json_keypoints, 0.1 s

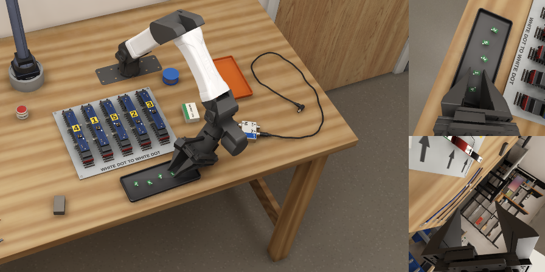R 297 -360 127, 74 47 -49, -6 76 64, 75. L 474 271 23, 11 -57 -82, -98 -18 -1, 26. Camera 1419 -242 1541, -53 33 -78, 42 90 10
{"right": {"points": [208.4, -416.8, 185.3, 299.7, -396.7, 96.4, 293.8, -324.2, 157.4]}, "left": {"points": [460.2, 338.9, 120.4, 451.0, 266.6, 22.3, 496.3, 275.0, 22.7]}}

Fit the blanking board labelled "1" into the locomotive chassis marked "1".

{"left": {"points": [460.1, 338.8, 118.4, 451.1, 266.6, 20.3, 496.3, 275.0, 20.8]}}
